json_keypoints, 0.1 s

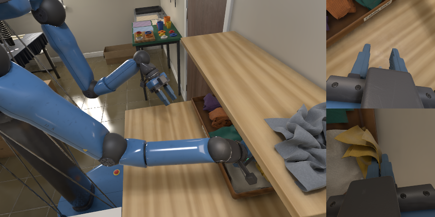R 777 -269 97, 83 12 -55, 54 8 84, 7. L 503 44 167, 45 -49 -74, -74 -67 0, 40. Base. Camera 420 -599 668, 6 76 -65, 99 -14 -8
{"right": {"points": [677.4, -283.8, 163.0, 769.3, -270.1, 86.0, 783.8, -268.0, 108.3]}, "left": {"points": [448.9, 103.4, 256.0, 480.5, 23.8, 166.8, 524.8, 64.3, 166.6]}, "base": [0.0, 0.0, 0.000]}

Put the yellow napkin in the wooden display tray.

{"right": {"points": [667.4, -283.8, 154.4, 760.5, -269.9, 79.4, 771.7, -268.3, 96.3]}, "left": {"points": [448.7, 103.3, 255.8, 480.7, 23.7, 166.7, 524.9, 64.3, 166.5]}}
